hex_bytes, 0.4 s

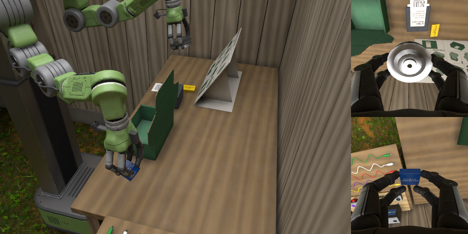R -131 620 569, 9 99 -4, 42 0 91, 41, tips 18 -27 146, 18 30 146, -18 16 143, -18 -16 144. L 26 512 1178, 21 98 -6, 28 0 96, 80, tips 18 49 147, 18 -47 146, -18 -45 146, -18 46 146. Base. Camera 1640, 0 61 79, 100 0 0

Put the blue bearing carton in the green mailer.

98C8DE8C687E7ADA0DC9F8008008008008008008008008008008008009017FD8D180584E7FF7BC80080080080D80080080D80080080D800800800800800
